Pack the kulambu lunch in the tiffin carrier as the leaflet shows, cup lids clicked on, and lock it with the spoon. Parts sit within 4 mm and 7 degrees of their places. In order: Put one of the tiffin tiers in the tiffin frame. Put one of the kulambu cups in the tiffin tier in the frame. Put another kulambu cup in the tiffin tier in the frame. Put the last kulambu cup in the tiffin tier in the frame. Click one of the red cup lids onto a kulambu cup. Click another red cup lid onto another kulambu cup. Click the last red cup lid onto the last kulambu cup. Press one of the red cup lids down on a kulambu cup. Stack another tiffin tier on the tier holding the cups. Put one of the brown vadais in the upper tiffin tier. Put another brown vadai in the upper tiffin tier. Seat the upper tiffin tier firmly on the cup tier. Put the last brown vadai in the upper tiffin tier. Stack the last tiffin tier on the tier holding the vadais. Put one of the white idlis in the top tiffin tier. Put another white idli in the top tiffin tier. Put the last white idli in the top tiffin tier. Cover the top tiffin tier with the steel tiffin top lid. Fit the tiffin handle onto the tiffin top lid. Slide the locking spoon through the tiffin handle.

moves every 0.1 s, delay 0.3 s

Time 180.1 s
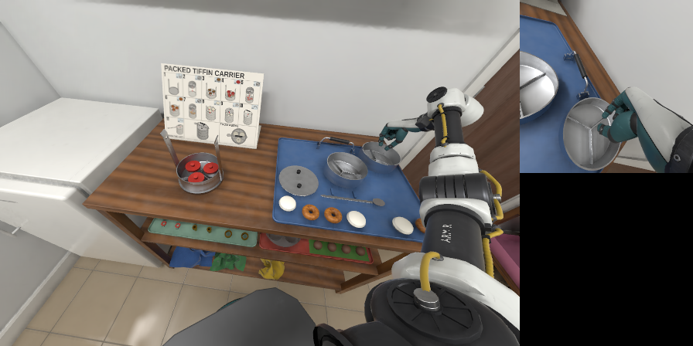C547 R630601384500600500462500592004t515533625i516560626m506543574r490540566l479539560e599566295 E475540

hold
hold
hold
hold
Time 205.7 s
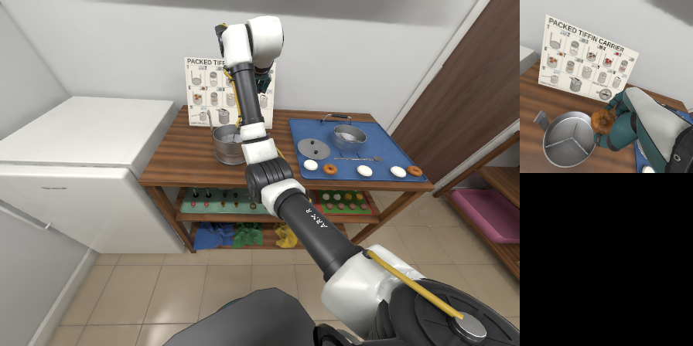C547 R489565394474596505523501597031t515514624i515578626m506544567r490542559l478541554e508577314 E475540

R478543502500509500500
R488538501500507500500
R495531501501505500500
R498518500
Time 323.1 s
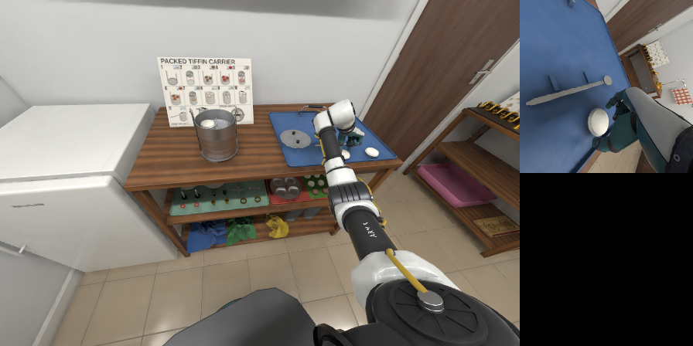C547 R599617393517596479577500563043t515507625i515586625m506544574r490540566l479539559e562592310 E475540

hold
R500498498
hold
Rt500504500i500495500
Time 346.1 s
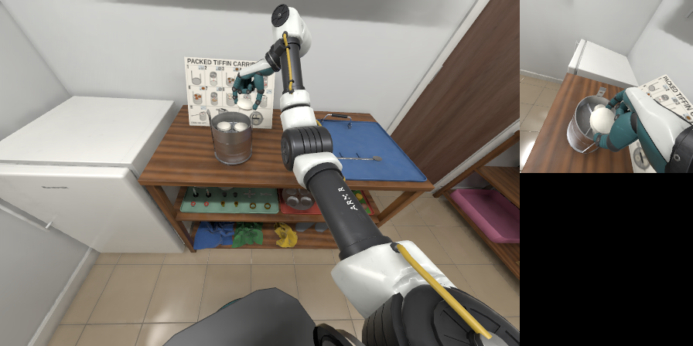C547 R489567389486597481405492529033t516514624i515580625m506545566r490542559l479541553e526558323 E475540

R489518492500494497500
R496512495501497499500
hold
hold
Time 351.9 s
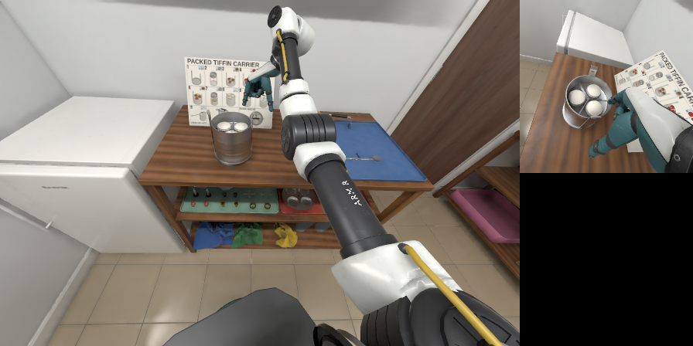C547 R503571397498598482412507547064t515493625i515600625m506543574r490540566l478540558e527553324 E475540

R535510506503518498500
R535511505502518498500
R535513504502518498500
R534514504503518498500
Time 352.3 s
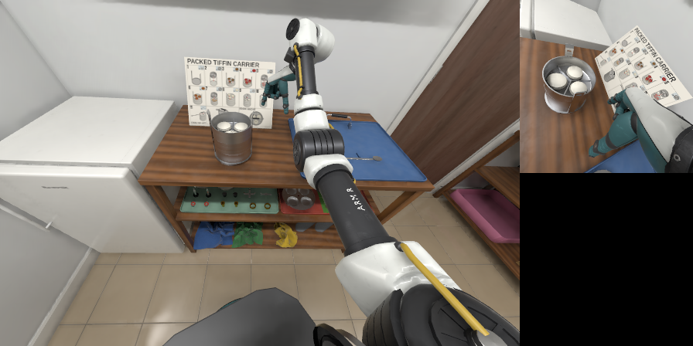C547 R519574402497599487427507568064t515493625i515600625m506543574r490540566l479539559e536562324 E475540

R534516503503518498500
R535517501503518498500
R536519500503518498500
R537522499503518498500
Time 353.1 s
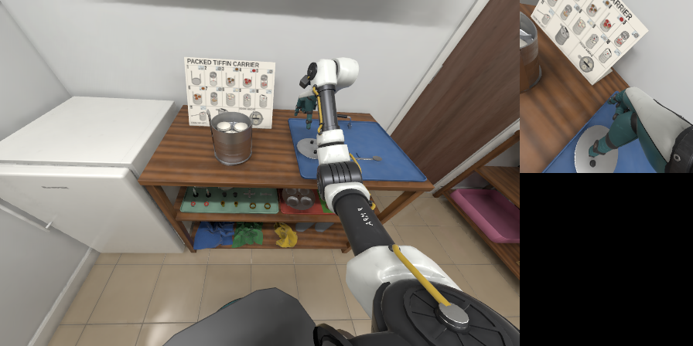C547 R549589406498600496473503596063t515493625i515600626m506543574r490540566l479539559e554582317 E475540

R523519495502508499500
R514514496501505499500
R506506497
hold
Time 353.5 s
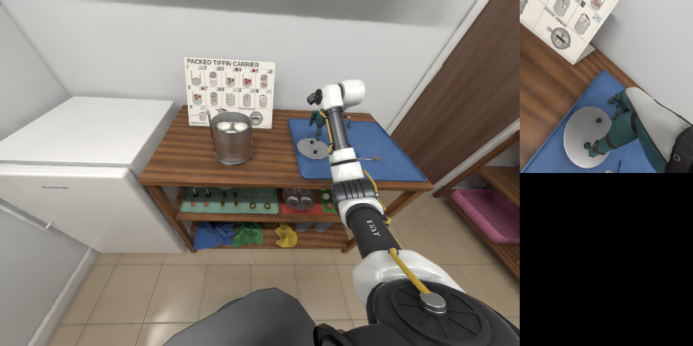C547 R564601404500600499495501600063t515493625i515600626m506543574r490540566l479539559e565590310 E475540

hold
hold
hold
hold
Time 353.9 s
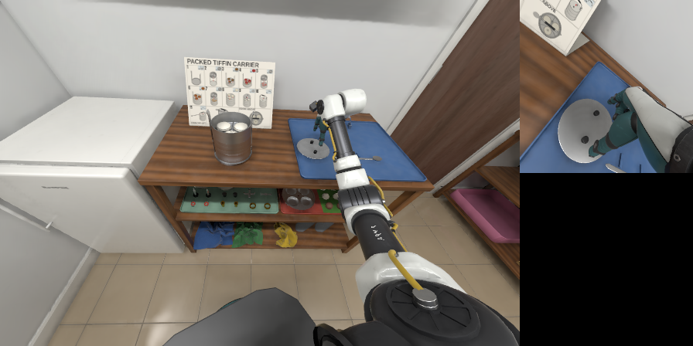C547 R568605404500600500499500600063t515493625i515600626m506543574r490540566l479539559e569592308 E475540

hold
R499498499
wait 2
R499507499
R499516499
R499521499
R499519499
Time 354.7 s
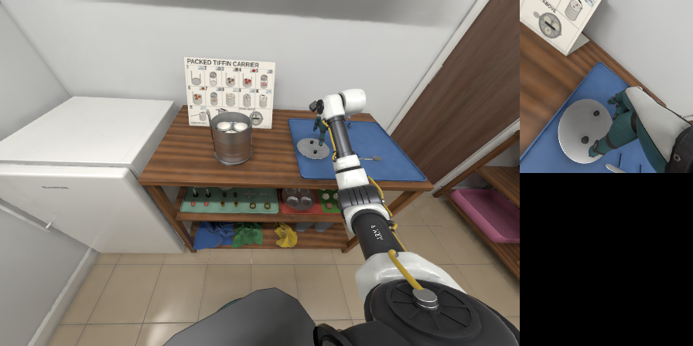C547 R568605404500600500499500600063t515493625i515600626m506543574r490540566l479539559e568592308 E475540

R499516499
R500513499
R500509499
R499506498
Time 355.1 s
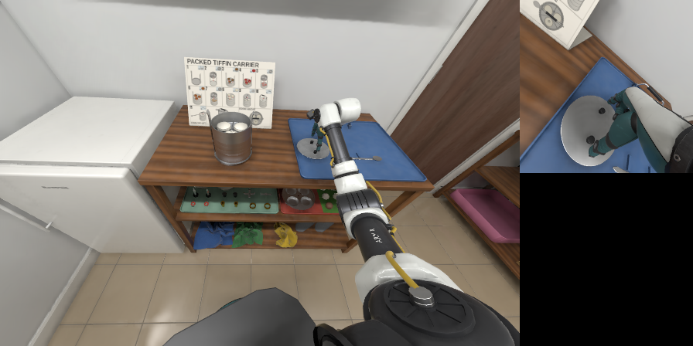C547 R568613404500600500499500600063t515493625i515600626m506543574r490540566l479539559e568595306 E475540

hold
hold
hold
R500498499t500504500i500497500
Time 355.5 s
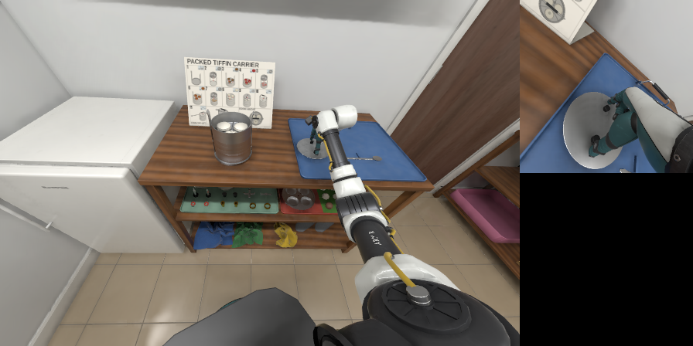C547 R568618404500600500499500600063t515493625i515600626m506543574r490540566l479539559e568597304 E475540

hold
Ri500497500
Rt500503500i500497500
Rt500504500i500496500
Rt500499500i500501500
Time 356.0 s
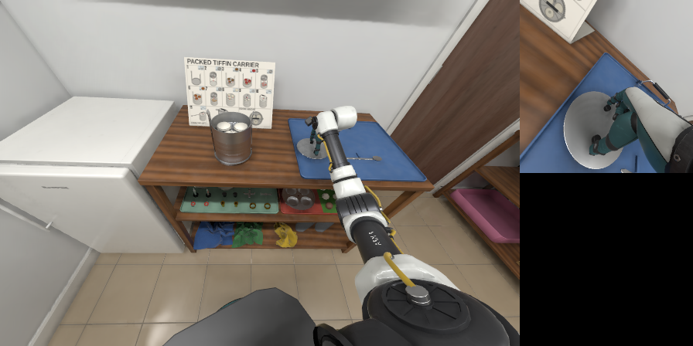C547 R568619404500600500499500600059t515496625i515597626m506543574r490540566l479539559e568597304 E475540

Rt500504501i500497501m500500499
Rt500509501i500492501m500500497r500500497l500500498
Rt500513501i500488501l501500497
Rm500500497r500500497
Ri501489501m500500497r500500497l501501497
Rm500500497
Rm500500497r500500497l500500498
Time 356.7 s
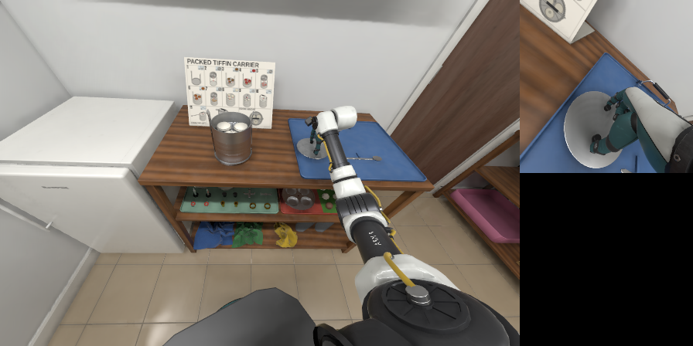C547 R568619404500600500499500600055t515499625i515595626m506543572r490540564l479539558e568597304 E475540

Rm500500497r500500497l500500498
hold
R499491498m500500497r500501497l500501498
R499480499
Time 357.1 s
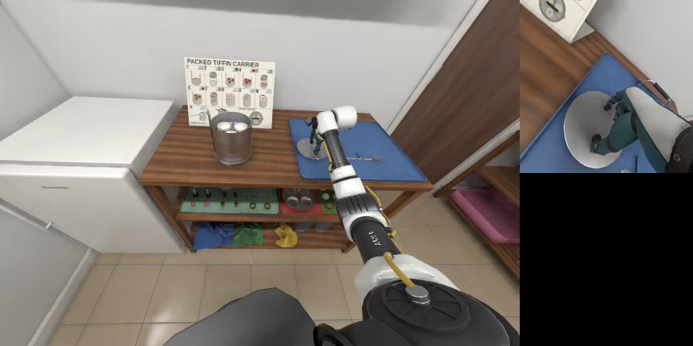C547 R568619404500600500499500600055t515499625i515594626m506544568r490540561l479540555e568597304 E475540

R498466500
R494454502m500501498r500501499l500501499
R488447504
R481445505
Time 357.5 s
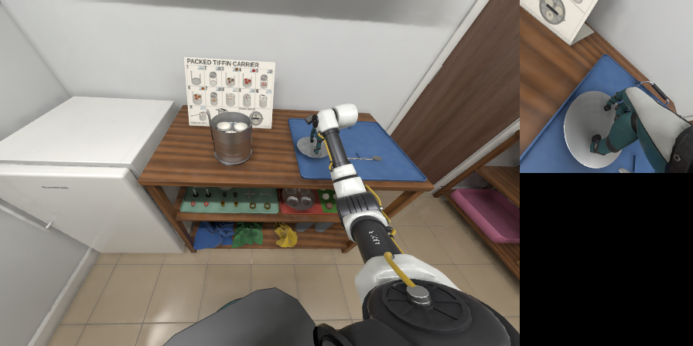C547 R567616404500600500499500600055t515499625i515594626m506544565r490541557l479541552e568596305 E475540

R475447505t501511501i500489501r499501499
R469449504
R464453503
R460456501
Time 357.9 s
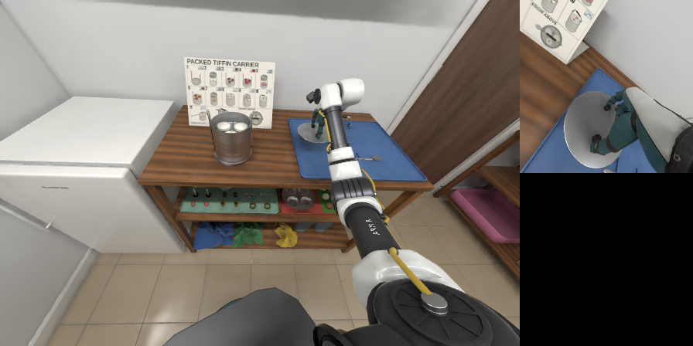C547 R563596406500600500499500600055t515499625i515594626m506545563r490542557l478542551e561587313 E475540

R456460498
R453464496
R451469493
R449473489
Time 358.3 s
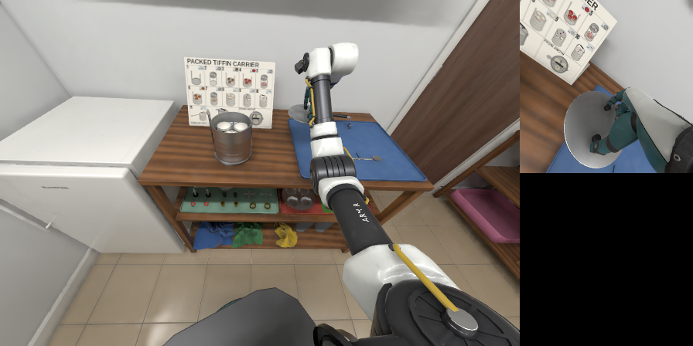C547 R549577408500600500499500600056t516499625i515594626m506545563r490542556l478542551e546576321 E475540

R448478486
R448482482
R448487479
R448491475
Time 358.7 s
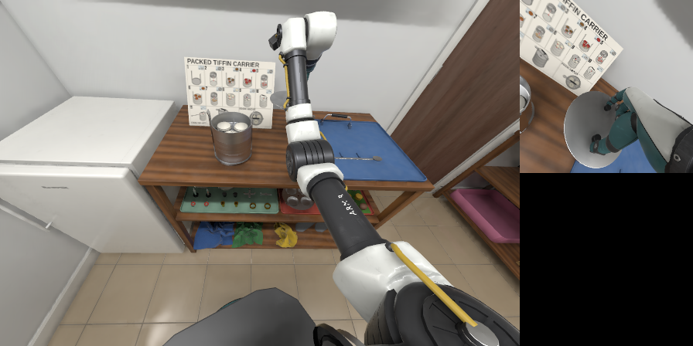C547 R529564406500600500499500600056t516499625i515594626m506545563r490542556l478542551e529568322 E475540

R449496472
R451501469
R453507467
R456511465
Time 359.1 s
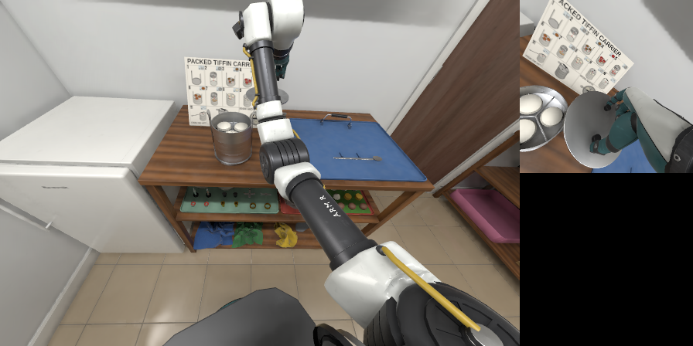C547 R507559398500600500499500600056t516499625i515594626m506545563r490542556l478542551e514567319 E475540

R462517464
R470521466
R480523472
R490521481
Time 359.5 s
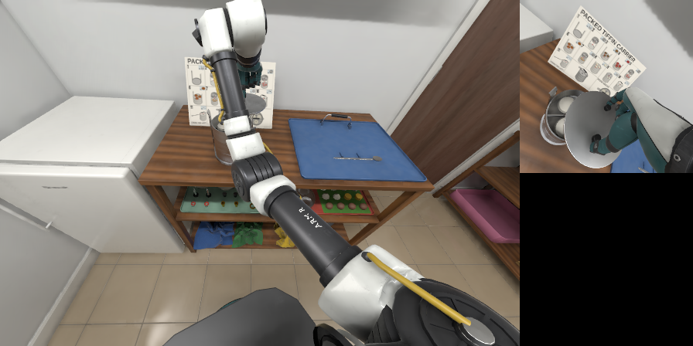C547 R489561387500600500499500600056t516499625i515594626m506545563r490542556l478542551e499573311 E475540

R497515489
hold
hold
hold
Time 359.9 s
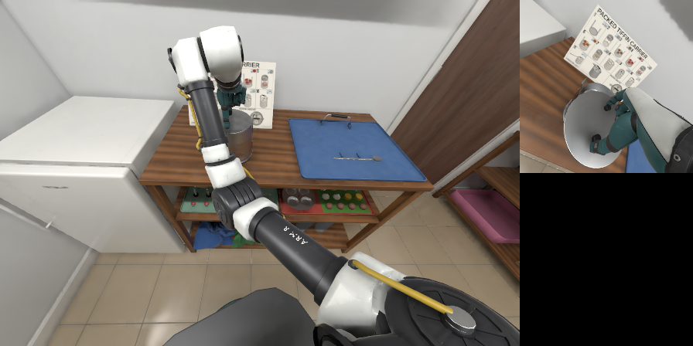C547 R478571374500600500499500600056t516499625i515594626m506545563r490542556l478542551e491583301 E475540

hold
hold
R500502507
R500507515500499500500
R499510522
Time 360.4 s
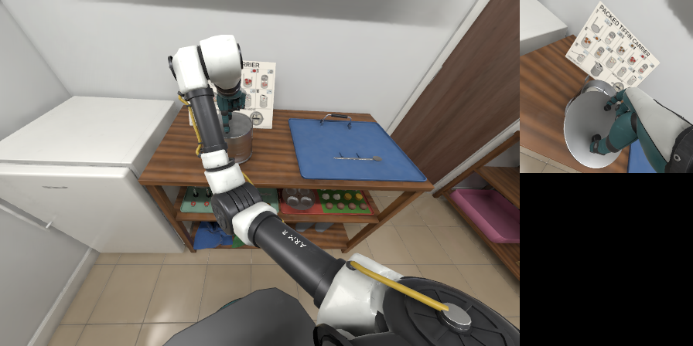C547 R478573373500600500499500600056t516499625i515594626m506545563r490542556l478542551e491585300 E475540

R499510526501499500500
R499507525
R499504522
R499501519
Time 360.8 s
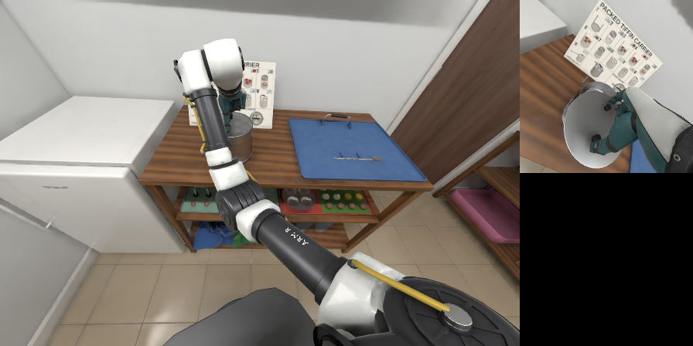C547 R478576378501600499498501600056t516499625i515594626m506545563r490542556l478542551e493584302 E475540

R500500516
R499498511
R499498507
R500498503
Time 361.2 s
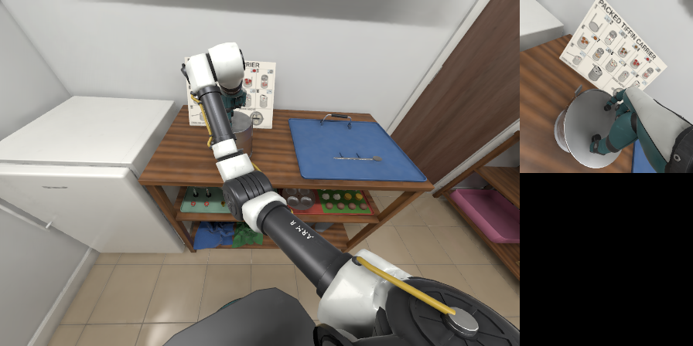C547 R478580390501600500497500600056t516499625i515594626m506545563r490542556l478542551e497581306 E475540

R500499500
R499501499
R499503498
R500503498
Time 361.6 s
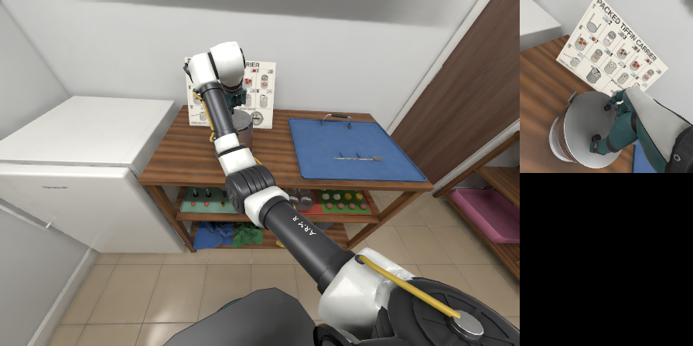C547 R478580394500600500497500600056t516499625i515594626m506545563r490542556l478542551e498578308 E475540

R500503498t499511501r500501500
hold
hold
hold
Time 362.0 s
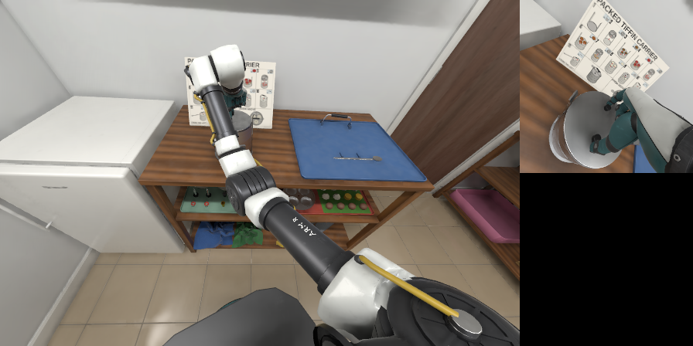C547 R478581394500600500497500600056t516499625i515594626m506545563r490542556l478542551e498579308 E475540

hold
hold
R500499499t500506501i500495501
Rt501500500i500499500
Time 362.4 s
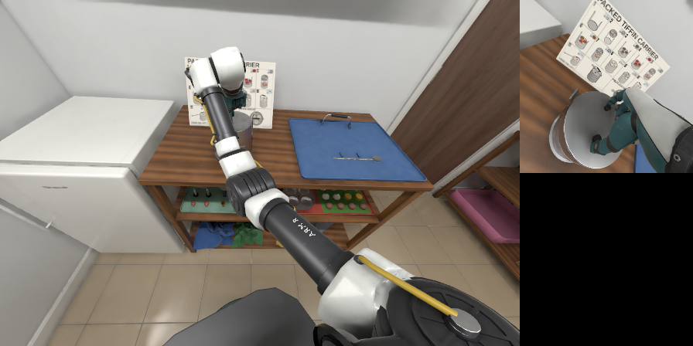C547 R478582394500600500497500600056t515499625i515594626m506545563r490543556l478542551e498580307 E475540

Rt500498500i500502500
Rt500496500i500504500
Rt500495500i500506500m500499503r500499502l500499501
R499498498t500496499i500505499m500500506r500500504l500500503
Rm500500506r500499504l500499503
Rt500499500m500500506r500497504l501497504
Rm500500505r500498504l501498505
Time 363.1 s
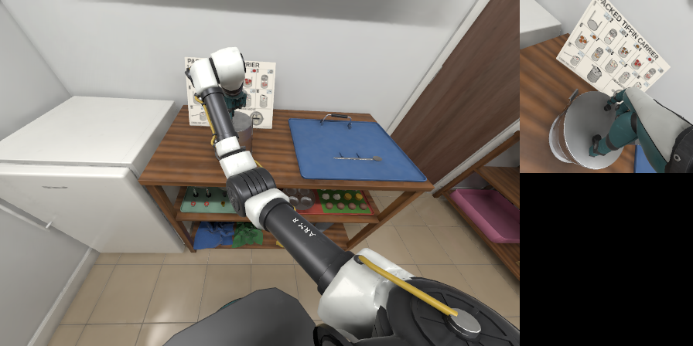C547 R478582394500600500497500600064t515493624i515601625m506544564r490542557l478541552e498580307 E475540

Rm500499504r500498504
Rm500500503r500500502l500501503
Rr500500502l500500502
hold
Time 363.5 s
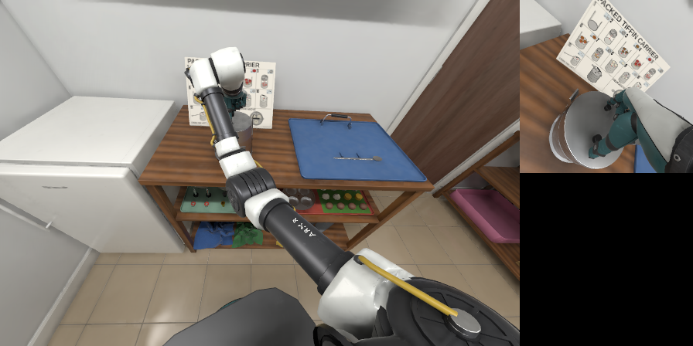C547 R478582394500600500497500600065t515491624i515598626m506544572r490540563l478539557e498580307 E475540

R500492499r500500502
R500482498
R510473499500501500500
R525470500500502500500
R540476501500503500500t500512500i500492499
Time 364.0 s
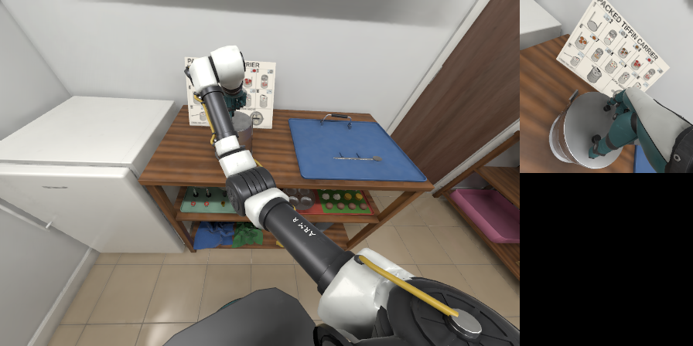C547 R478581394500600500497500600064t515491624i515598626m506544574r490540566l478539560e498579308 E475540

R549485502500504500500
R554494503500505500500t500511500i500492499
R555499503500505500500t500510500i500490500
R554501503500505500500t500512500i500487500
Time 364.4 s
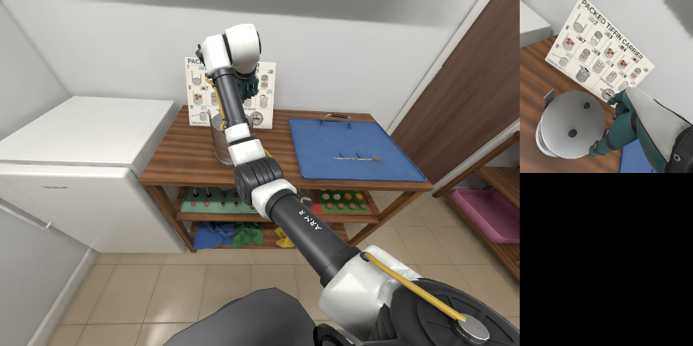C547 R490571394500600500501500600056t515498625i515594626m506544574r490540566l478539560e502575312 E475540

R554503504500506499500t500511500i500488500
R554504504500506500500t500510500i500489500
R554506504500506500500t500509500i500489500
R554506504500506500500t500509500i500495500
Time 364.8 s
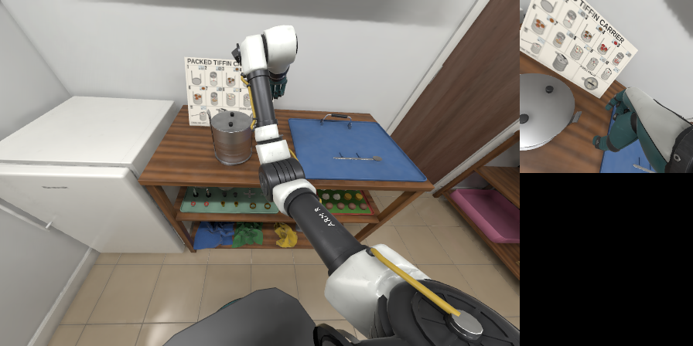C547 R513571396500600500508500600035t515512625i515580626m506544574r490540566l478539560e516579316 E475540

R554507504500507500500t500504500i500497500
R554507505500507500500t501507498i501490498m500500499r500501499l501500499
R553508505500506500500t500503500i500497500m500499500r500501500l501500500
R553509505501506500500t501509498i501491498m500500499r500500499l501500499
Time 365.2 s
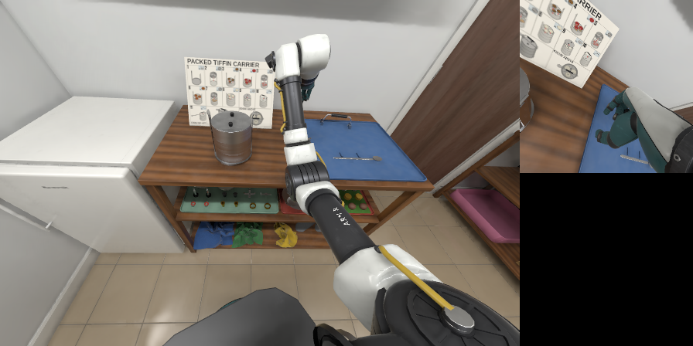C547 R536575398500600500517500599019t515523625i515570626m506544574r490540566l478539560e533582318 E475540

R553509505501507500500t499500501i499503501m500500501r500500501l500501500
R553509505500507499500l500501500
R553510505500506499500t499497501l500500501
R552510505501506500500
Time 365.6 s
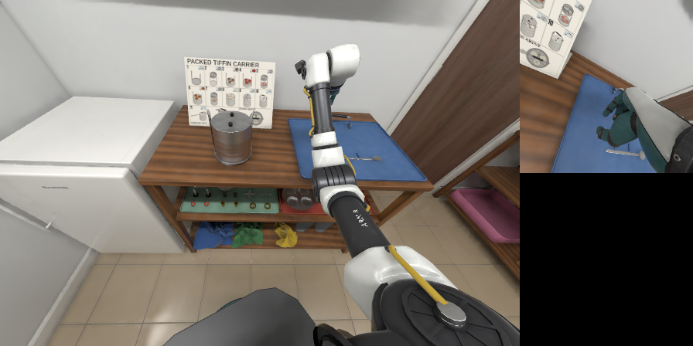C547 R559579401500600500526500596009t516529624i516563624m506543574r490540566l479539559e550583318 E475540

R552510505501506500500
R552511505500505500500
R552512505500505500500r500500499
R550512505501504500500
